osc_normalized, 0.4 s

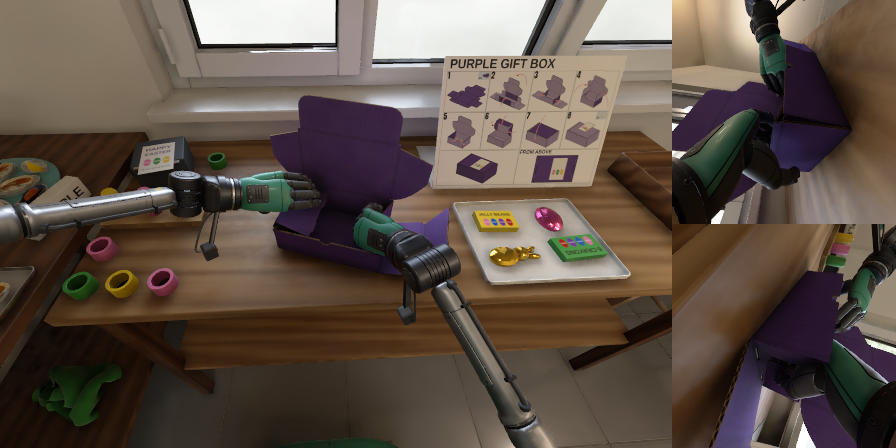R 546 -126 34, 78 -36 -51, 37 93 -10, 0, tips 17 43 123, 20 56 125, 2 51 126, -12 48 121, -28 50 109. L 605 48 56, 61 -42 -67, 27 91 -32, 60, tips 15 -14 124, 18 -93 124, 2 -85 125, -12 -79 121, -28 -80 109. Base. Head -3 40. Camera 149 -5 502, 66 -5 -75, -6 -100 1

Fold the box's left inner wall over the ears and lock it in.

[0.000, 0.000, 0.000, 0.000, 0.000, 0.000, 1.00, 0.000, 0.000, 0.000, 0.000, 0.000, 0.000, 0.000, 0.000, 0.000, 0.000, 0.000, 0.000, 0.000, 0.000, 0.000, 0.013, 0.031, -0.011, 0.139, -0.081, -0.060, 0.01, 0.000, 0.000, 0.000, 0.000, 0.000, 0.000, 0.000, 0.000, 0.000, 0.000, 0.000, 0.000, 0.000, 0.000, 0.000, 0.000, 0.000, 0.000, 0.000, 0.000]
